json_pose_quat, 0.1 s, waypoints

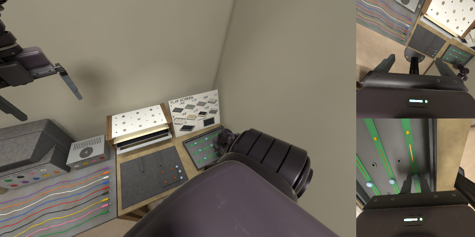R 216 -533 16, 0 0 -100, -93 37 0, 21. L 512 23 603, 0 0 -100, 0 -100 0, 110. Base. Head -43 47. Camera 113 -58 805, 50 -46 -73, -68 -73 0
{"right": {"position": [0.216, -0.533, 0.016], "rotation": [0.001, -0.560, 0.828, 0.002], "gripper": 0.021}, "left": {"position": [0.512, 0.023, 0.603], "rotation": [0.002, -1.000, 0.000, 0.001], "gripper": 0.110}, "base": [0.000, 0.000, 0.000], "head": [-0.748, 0.821]}

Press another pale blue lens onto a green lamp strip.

{"right": {"position": [0.217, -0.534, 0.016], "rotation": [-0.001, -0.558, 0.830, -0.002], "gripper": 0.024}, "left": {"rotation": [0.001, -1.000, 0.000, 0.000]}, "head": [-0.746, 0.821]}
